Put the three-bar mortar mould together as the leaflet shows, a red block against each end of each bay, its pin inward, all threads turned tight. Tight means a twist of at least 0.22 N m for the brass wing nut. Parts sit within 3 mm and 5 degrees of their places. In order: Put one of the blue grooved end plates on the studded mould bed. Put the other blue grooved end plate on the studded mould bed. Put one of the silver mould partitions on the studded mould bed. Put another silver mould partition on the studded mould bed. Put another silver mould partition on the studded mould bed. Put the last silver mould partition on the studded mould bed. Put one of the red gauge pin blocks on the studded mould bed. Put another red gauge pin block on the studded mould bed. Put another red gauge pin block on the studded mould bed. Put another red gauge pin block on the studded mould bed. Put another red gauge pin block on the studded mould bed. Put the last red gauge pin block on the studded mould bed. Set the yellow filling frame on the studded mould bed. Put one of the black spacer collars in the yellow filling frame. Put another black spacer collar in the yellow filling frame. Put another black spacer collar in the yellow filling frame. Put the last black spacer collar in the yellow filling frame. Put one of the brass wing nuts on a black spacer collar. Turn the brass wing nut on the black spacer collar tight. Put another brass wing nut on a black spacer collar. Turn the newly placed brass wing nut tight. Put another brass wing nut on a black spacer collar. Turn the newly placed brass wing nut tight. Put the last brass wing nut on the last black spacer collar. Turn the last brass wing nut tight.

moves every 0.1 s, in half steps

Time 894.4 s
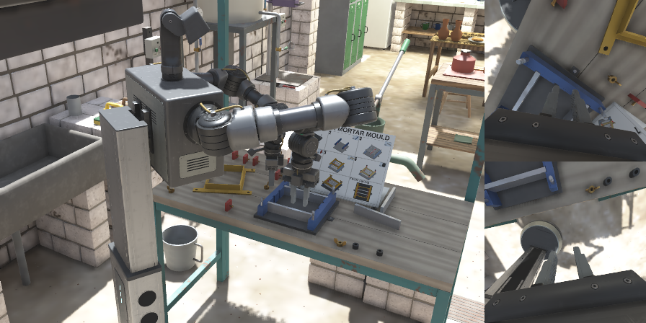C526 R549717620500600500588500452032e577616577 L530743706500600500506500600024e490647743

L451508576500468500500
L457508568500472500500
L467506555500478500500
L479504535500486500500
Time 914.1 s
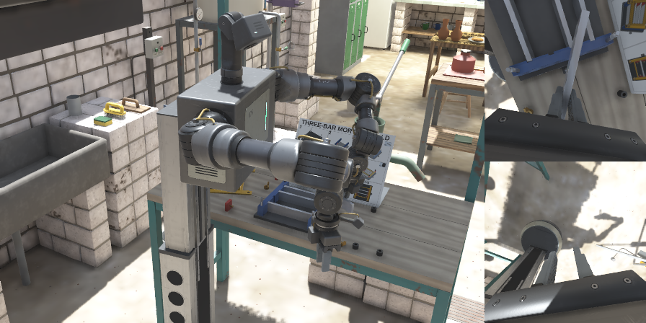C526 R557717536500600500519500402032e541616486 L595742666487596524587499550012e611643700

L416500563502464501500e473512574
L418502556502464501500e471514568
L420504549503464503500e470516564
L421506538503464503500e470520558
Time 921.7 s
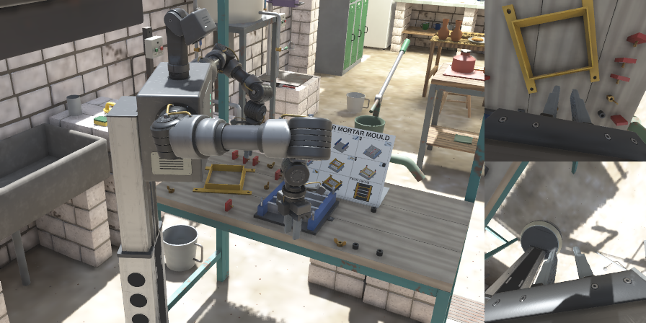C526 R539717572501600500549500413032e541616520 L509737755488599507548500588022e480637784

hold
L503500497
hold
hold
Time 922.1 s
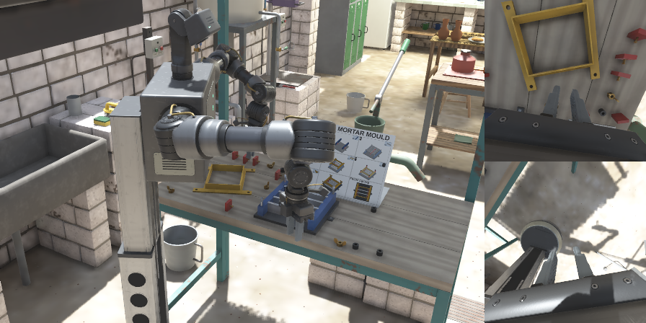C526 R540717572500600500549500413032e541616520 L510737755487599507548500588022e481637784

hold
R502500501
hold
hold
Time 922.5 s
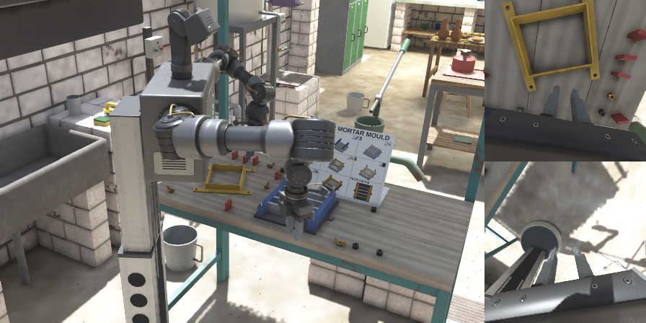C526 R540717572500600500549500413032e541616520 L510737755487599507548500588022e481637784

L505504524499500498496
L511510549498500494500
L519516576496500493500
L527520590495500491500
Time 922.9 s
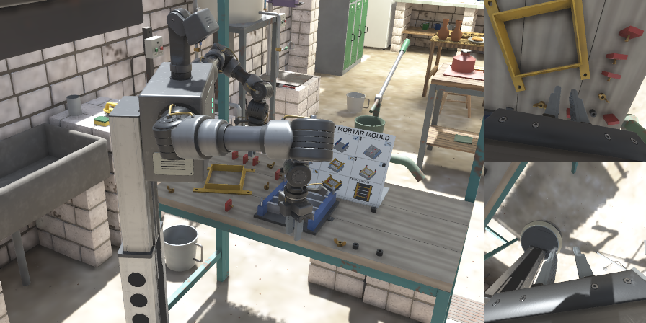C526 R540717572500600500549500413032e541616520 L513739766490599505548500588018e477636785

L532526601495500491500
L530528602495500491500
L529530598495500491500
L525534591497500490500
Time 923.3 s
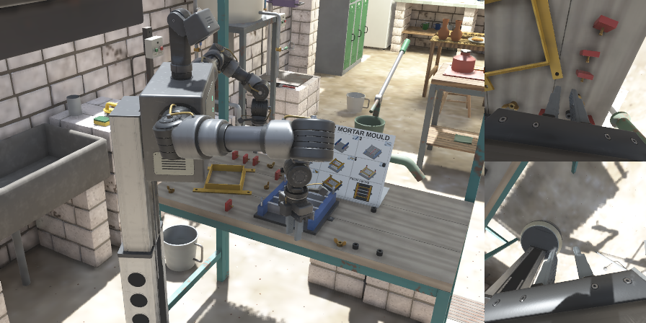C526 R540717572500600500549500413032e541616520 L520745787497600501548501588018e475637785

L519536569498500492500
L513534548498500494500
L508522523
hold
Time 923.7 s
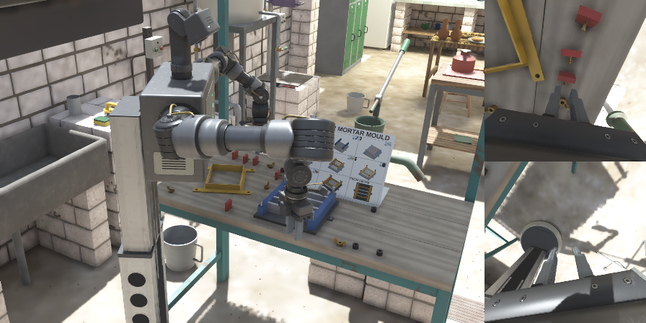C526 R540717572500600500549500413032e541616520 L522751796500600500548501588018e479639784

hold
hold
hold
L501516498
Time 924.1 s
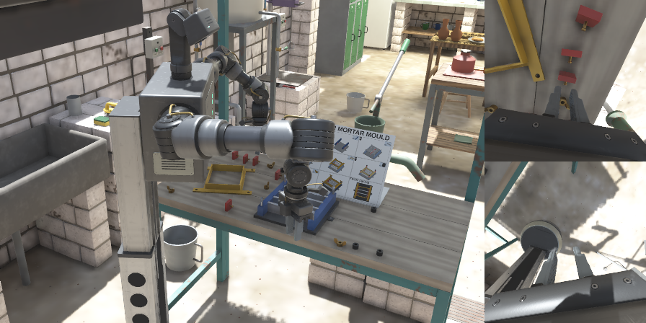C526 R540717572500600500549500413032e541616520 L522751795500600500548500588018e479639784

L503534497
L503544497
L501544498
L498538499
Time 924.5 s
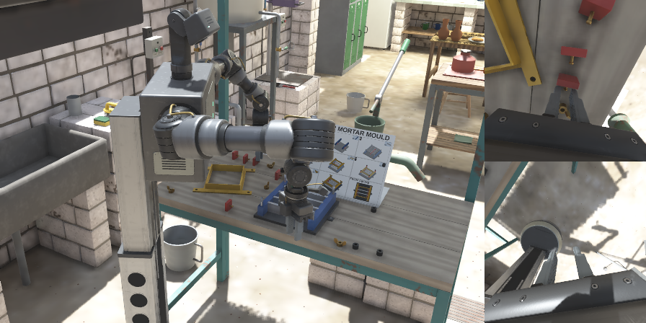C526 R540717572500600500549500413032e541616520 L523761795500600500548500588018e484642783

L498530501
L498520501
L496510501
L496504501
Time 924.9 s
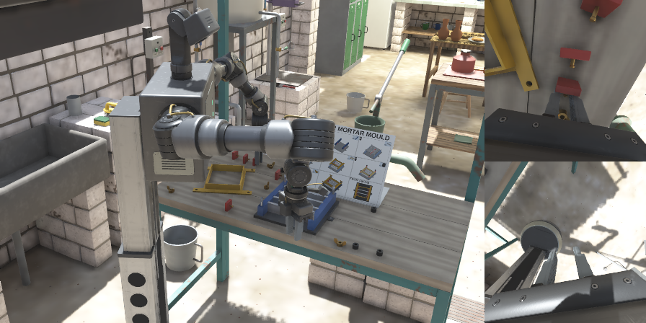C526 R540717572500600500549500413032e541616520 L522764795500600500548500588018e487645782

hold
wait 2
L500498500500500500482
hold
L500500500
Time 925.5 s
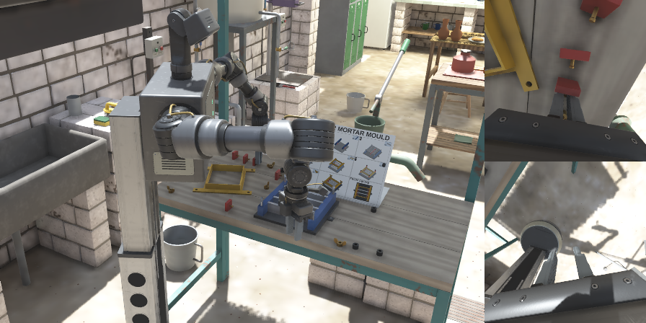C526 R540717572500600500549500413032e541616520 L522764795500600500548500588007e487645782

hold
hold
hold
L500492500
L500476500
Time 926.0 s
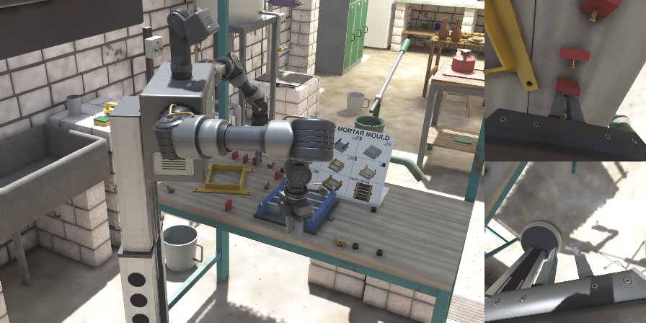C526 R540717572500600500549500413032e541616520 L522763795500600500548500588007e486644782

L500454500
L499434498
L502426477
L507430442
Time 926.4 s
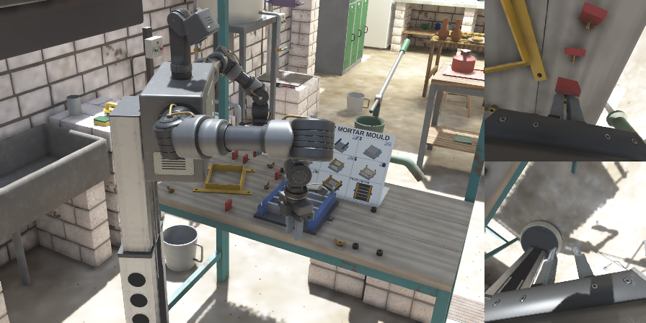C526 R540717572500600500549500413032e541616520 L522750792500600500548500588007e479639784

L511444414
L515462398
L516476392
L517484389
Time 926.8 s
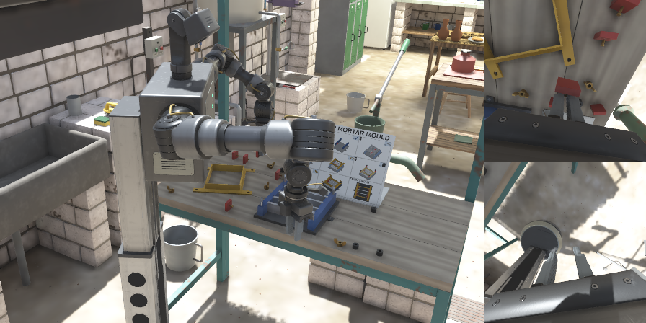C526 R540717572500600500549500413032e541616520 L525743771500600500548500588007e477637784

L515488388
L514490386e553508489
L513494389e566506484
L515496388e575508479
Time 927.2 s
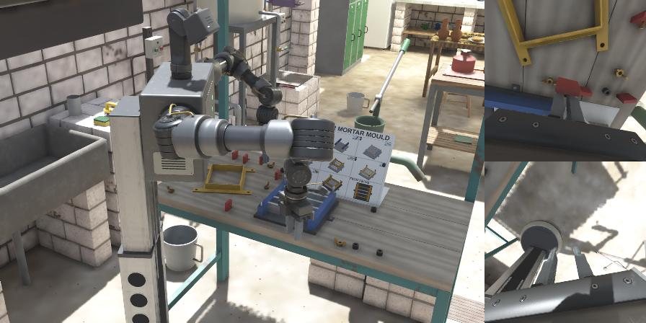C526 R540717572500600500549500413032e541616520 L528741751500600500548500588007e488639782

L515498388e583516471
L515500388e591518462
L515502388e599518452
L515504388e604520440
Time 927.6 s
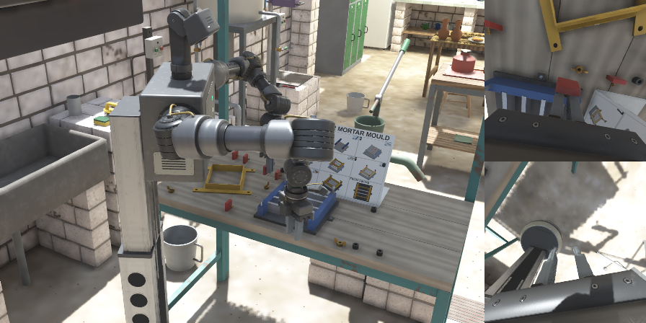C526 R540717572500600500549500413032e541616520 L531741727500600500548500587007e507642774

L515506388e602524432
L515510388e600526420
L514514392e592528414
L513516397e583528410
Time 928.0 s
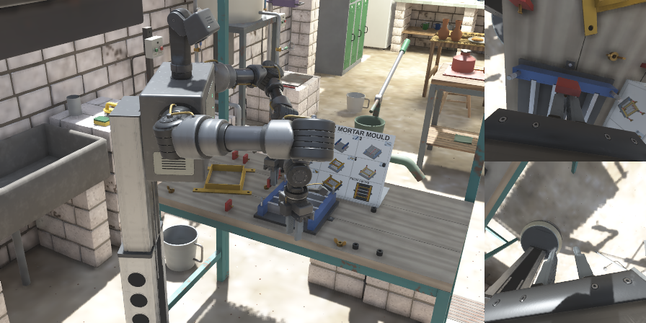C526 R540717572500600500549500413032e541616520 L535744701500600500548500587007e528647758

L511522412e565530420
L509526435e543528438
L504522462
L502510485
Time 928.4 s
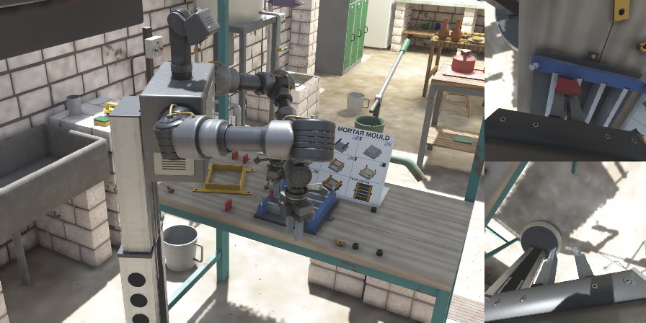C526 R540717572500600500549500413032e541616520 L536749690500600500548500588007e538653744

hold
hold
hold
L502502499500496500500
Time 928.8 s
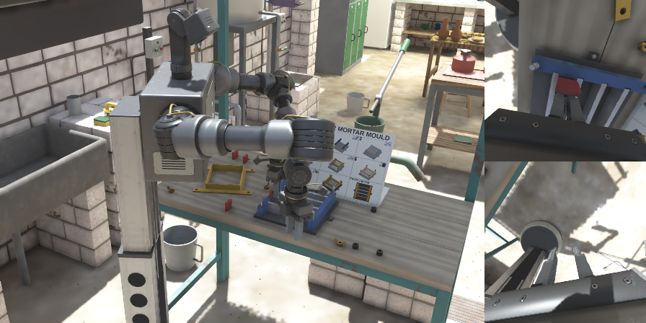C526 R540717572500600500549500413032e541616520 L536749689500600500548500588007e538654744

L502504499500494500500
L502504499
L500504500
L500508500
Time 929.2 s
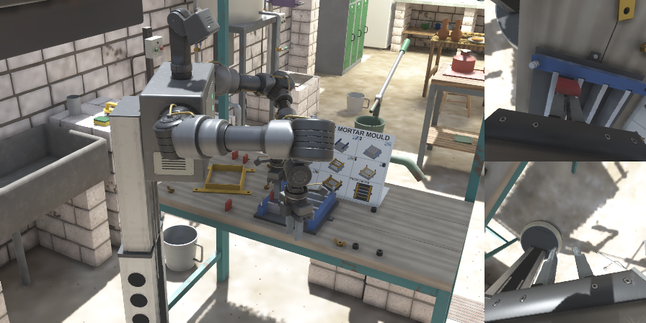C526 R540717572500600500549500413032e541616520 L537750689500600500546500589007e538654744

L500512500
L500512500
L500512500
hold
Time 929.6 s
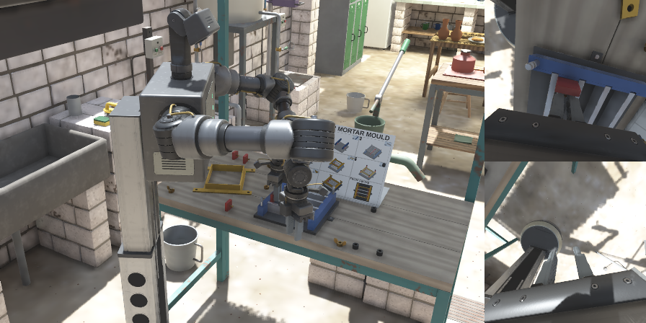C526 R540717572500600500549500413032e541616520 L537753689500600500546500589007e538656744

L498502501
hold
hold
hold
L500512500
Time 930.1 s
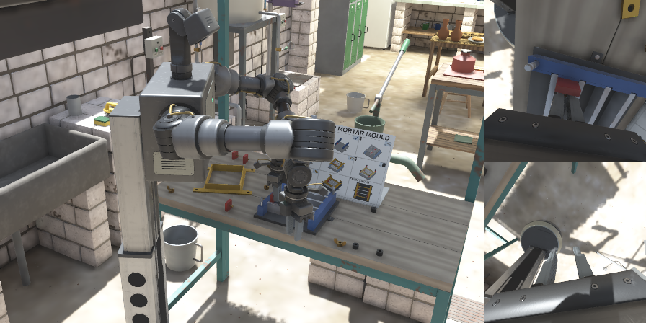C526 R540717572500600500549500413032e541616520 L537753689500600500546500589007e538657744

L500526500
L498534501
L498532501
L498524501
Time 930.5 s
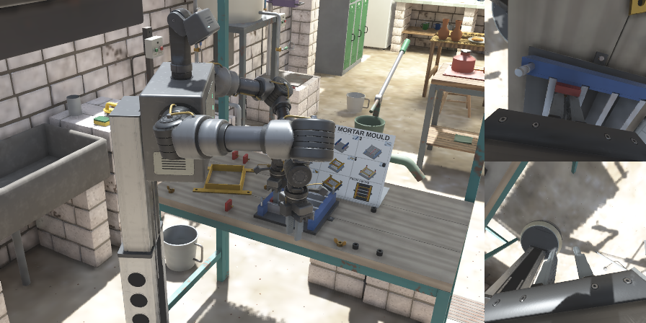C526 R540717572500600500549500413032e541616520 L537760689500600500546500589007e536661743

L498514501
hold
L500500500
hold
hold
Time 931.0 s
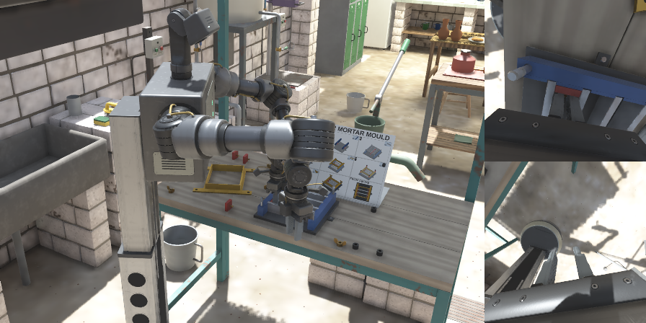C526 R540717572500600500549500413032e541616520 L537761689500600500546500589007e536662743

L500500500500500500510
L500500500500500500507
hold
hold
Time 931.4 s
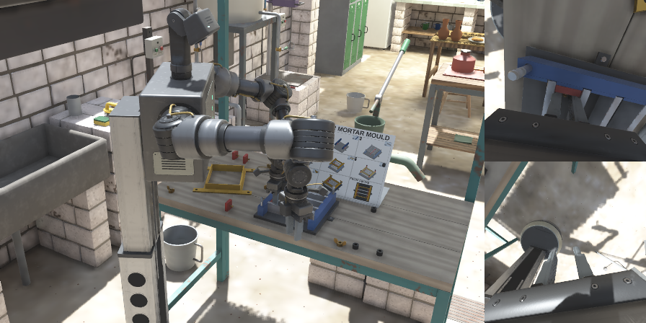C526 R540717572500600500549500413032e541616520 L537761689500600500546500589014e536662743

L500490500
L502468499
L501442502e512458505
L498422509
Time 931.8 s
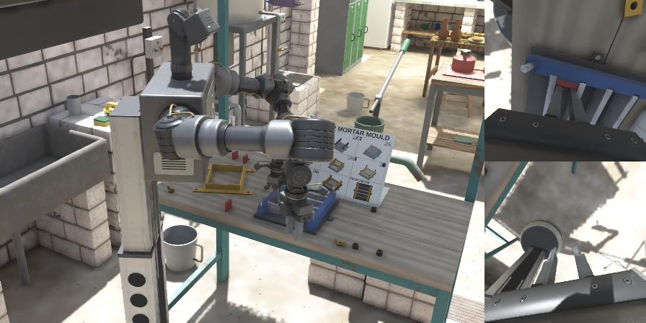C526 R540717572500600500549500413032e541616520 L537753690500600500546500589014e537658744

L492422531
L485438564500498500500
L478462591
L475478603500498500500
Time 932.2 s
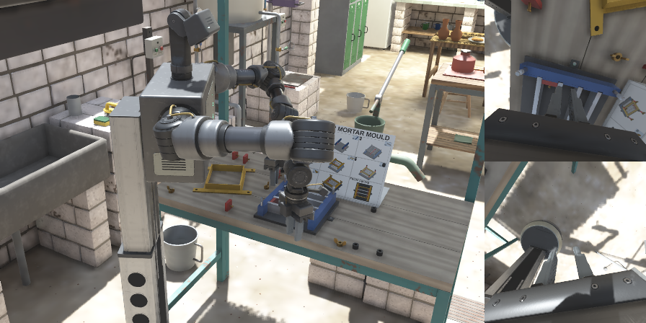C526 R540717572500600500549500413032e541616520 L534741704500600500545500589014e530648756

L475486604500498500500
L475490604501498502500e403470577
L476492602
L476496602502498499500
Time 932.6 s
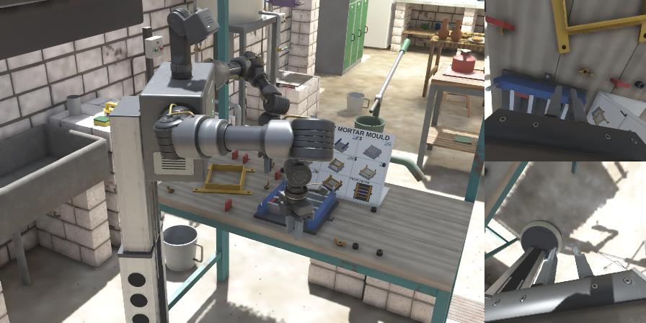C526 R540717572500600500549500413032e541616520 L528739726500600500544500590014e509642773

L475500603500496500500
L473502605500496500500
L475504604
L476506606502498499500
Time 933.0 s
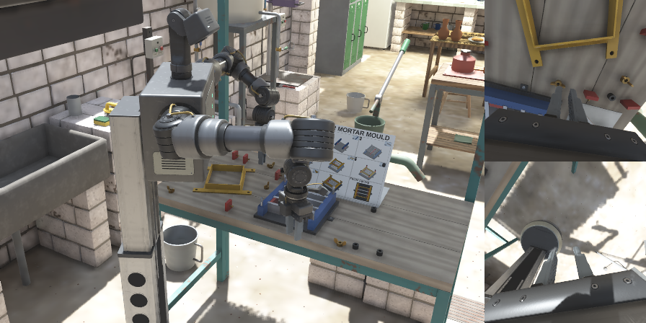C526 R540717572500600500549500413032e541616520 L523740748500600500542500591014e487639782

L476506602
L476506602500498500500
L477510604
L476512602500498500500
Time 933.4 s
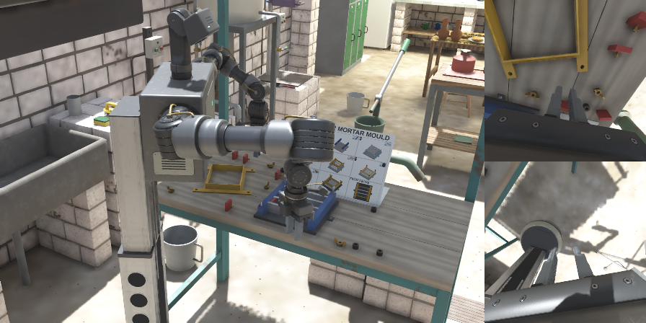C526 R540717572500600500549500413032e541616520 L519741767500600499541501591014e473636785

L475516604502498499500
L476518602502498499500
L477520598502498499500
L478524593
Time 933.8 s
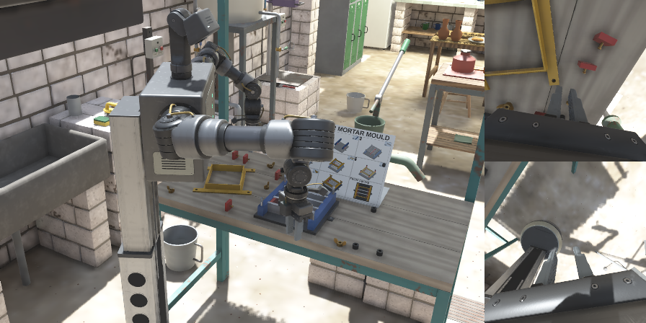C526 R540717572500600500549500413032e541616520 L513746791500600500540500592014e468635785

L482528578502498499500
L486530556
L493524533
L497512513
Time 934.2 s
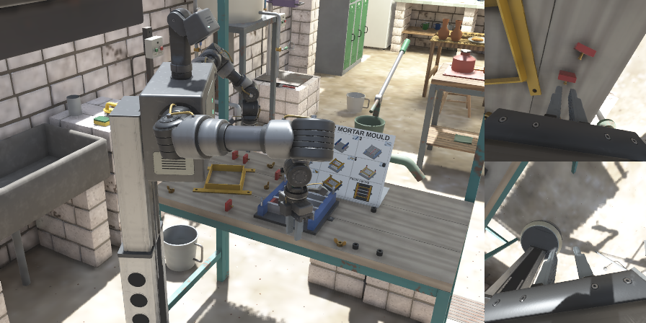C526 R540717572500600500549500413032e541616520 L510751802500600500539500592014e471636785

hold
hold
hold
hold
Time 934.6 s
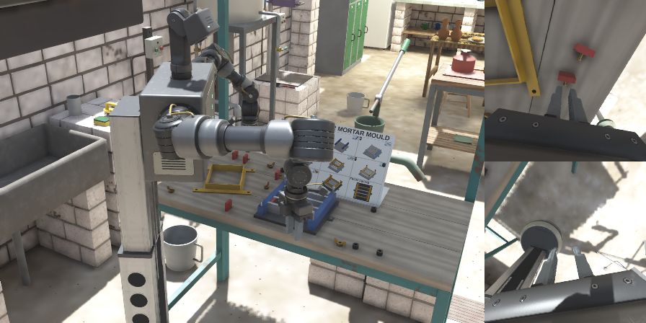C526 R540717572500600500549500413032e541616520 L510751801500600501539500592014e471637785

L503516497499498498504
L505532496
L503544497498500501500
L500544500
